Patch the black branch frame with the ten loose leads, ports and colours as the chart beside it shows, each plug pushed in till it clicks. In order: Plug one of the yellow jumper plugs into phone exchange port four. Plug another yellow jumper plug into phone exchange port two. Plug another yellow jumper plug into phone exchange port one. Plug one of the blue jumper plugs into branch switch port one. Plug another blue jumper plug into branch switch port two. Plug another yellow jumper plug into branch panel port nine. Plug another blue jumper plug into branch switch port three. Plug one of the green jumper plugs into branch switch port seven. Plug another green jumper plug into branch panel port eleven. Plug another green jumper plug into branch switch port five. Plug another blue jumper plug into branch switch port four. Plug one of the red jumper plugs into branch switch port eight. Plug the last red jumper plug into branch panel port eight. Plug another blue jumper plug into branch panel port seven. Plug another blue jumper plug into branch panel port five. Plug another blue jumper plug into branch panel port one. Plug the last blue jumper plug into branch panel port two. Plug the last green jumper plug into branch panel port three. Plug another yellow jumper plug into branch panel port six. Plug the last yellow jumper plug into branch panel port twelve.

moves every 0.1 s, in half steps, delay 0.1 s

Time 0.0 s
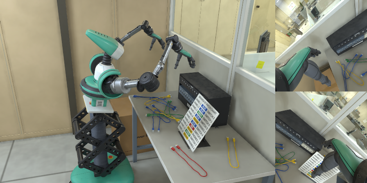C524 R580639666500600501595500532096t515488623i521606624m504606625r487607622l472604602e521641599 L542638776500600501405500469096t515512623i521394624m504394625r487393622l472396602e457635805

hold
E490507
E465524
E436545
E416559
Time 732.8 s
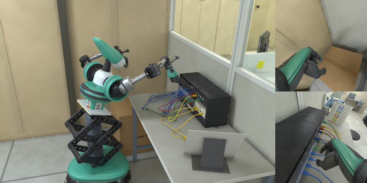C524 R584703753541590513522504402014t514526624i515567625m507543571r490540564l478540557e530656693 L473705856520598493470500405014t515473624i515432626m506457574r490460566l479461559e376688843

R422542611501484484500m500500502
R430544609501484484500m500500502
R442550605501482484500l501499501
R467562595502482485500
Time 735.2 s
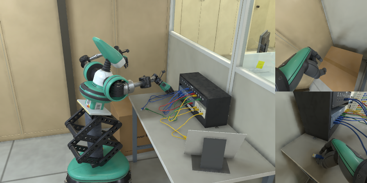C524 R582750806558577528548496412006t515532624i515563625m507543574r490540566l479539559e517697736 L473705856520598493470500405014t515473624i515432626m506457574r490460566l479461559e375687843

Rt500505500i500496500e497512501
R500504500t500503499i501497499
Rt501512496i502488496m500500498r500500498l500501498
Rt502520492i504480492m500500497r500500497l500500497
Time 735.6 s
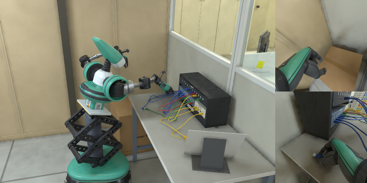C524 R582751806558576529548496412002t516535625i516561625m507543574r490540566l479539559e516700736 L473705856520598493470500405014t515473624i515432626m506457574r490460566l479461559e375687843

R501504498t501523490i504478490m500500497
Ri504477491m500500497r500500497l501500498
R501502498i502477490m500500497r500500497l501501498
Rt501522491m500500497l501501498
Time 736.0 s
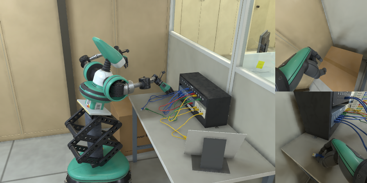C524 R583751806558576529548496412000t516537624i515559625m507543570r491540562l479539556e516700736 L473705856520598493470500405014t515473624i515432626m506457574r490460566l479461559e375687843

Ri504478491m500500497r500500497l500500498
R500494500
R499482497m500500497r499501497l500500498e510498492
R500464493t501519493i503481492m500500497l500501498
R499450483500502500500t501511497i502488496
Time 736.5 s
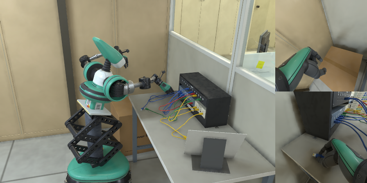C524 R583750806558577528548496412000t515537624i516560625m507543566r490540559l479540553e517700736 L473705856520598493470500405014t515473624i515432626m506457574r490460566l479461559e375688843

R497434467500506500500t501509498i502490497m500501498r500501498l500501499
R494426446500512500500t501510497l500501499
R491422425500516500500t501513496i501488496m500501499r500501499
R491420411500518500500t502515494i502485494r500502499e546446428
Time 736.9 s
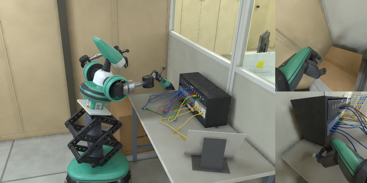C524 R582738800559576526545496411001t515536624i516560625m507544563r490541556l478541552e524693728 L473705856520598493470500405014t515473624i515432626m506457574r490460566l479461559e375688843

R490420404500518500500t502517493i502483493e537426424
R491420399499520502500t503520492i504481492e523408427
R489420398499520502500t503522491i504479491e508396432
R492424402499520502500t503523491e496396436
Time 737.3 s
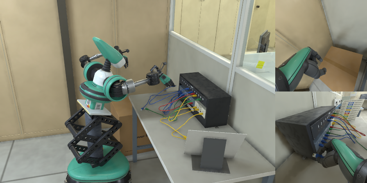C524 R580721781562576519534497406001t515536624i516559625m507545563r490543556l478542551e532678713 L473705856520598493470500405014t515473624i515432626m506457574r490460566l479461559e375687843

R501436417499518502500i502478491e487416449
R510452435499516502500e485438464
R520474461498512503500e486462484
R526486481e490478494
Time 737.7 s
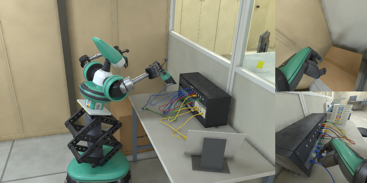C524 R580708763564576512522496403001t515536624i517559625m507545563r490543556l478542551e531661701 L473705856520598493470500405014t515473624i515432626m506457574r490460566l479461559e375687843

R523500493t504519493i503481492
R517502499500502500500t503512496i501488496
R509502501t503509497i500491497
Rt502510497
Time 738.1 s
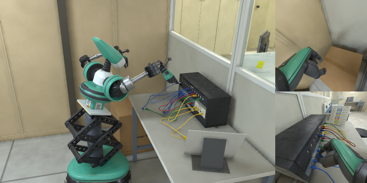C524 R585707761563577510520496402001t516536624i518559625m507545563r490543556l478542551e530659701 L473705856520598493470500405014t515473624i515432626m506457574r490460566l479461559e375688843

hold
hold
hold
hold
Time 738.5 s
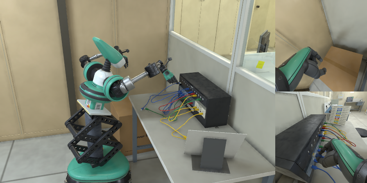C524 R585707761564577510519496402002t516536624i516560625m507545563r490543556l478542551e530659701 L473705856520598493470500405014t515473624i515432626m506457574r490460566l479461559e375687843

R499500502
hold
hold
hold
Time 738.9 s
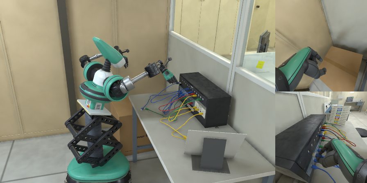C524 R585707761564577510519496402002t516536624i516560625m507545563r490543556l478542551e530659702 L473705856520598493470500405014t515473624i515432626m506457574r490460566l479461559e375687843

hold
hold
hold
hold
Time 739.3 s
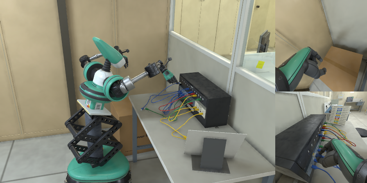C524 R585707761564577510519496402002t516536624i516560625m507545563r490543556l478542551e530659702 L473705856520598493470500405014t515473624i515432626m506457574r490460566l479461559e375687843

hold
hold
hold
hold
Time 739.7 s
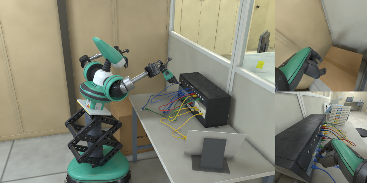C524 R585707761564577510519496402002t516536624i516560625m507545563r490543556l478542551e530659702 L473705856520598493470500405014t515473624i515432626m506457574r490460566l479461559e375687843

hold
hold
Rt500510497
hold
hold
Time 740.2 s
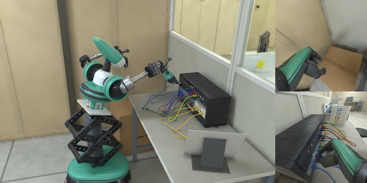C524 R585707761564577510519496402002t516536624i516560625m507545563r490543556l478542551e530659702 L473705856520598493470500405014t515473624i515432626m506457574r490460566l479461559e375687843

hold
hold
hold
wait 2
R507500500494494501500
